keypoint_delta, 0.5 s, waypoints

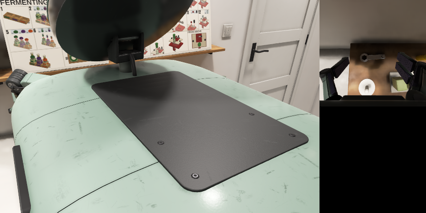R -605 576 1075, -21 85 49, 87 -7 49, 115. Base. Camera 632, 1 44 90, 100 -3 0

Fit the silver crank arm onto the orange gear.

R497543514512498503477500495 B500500500
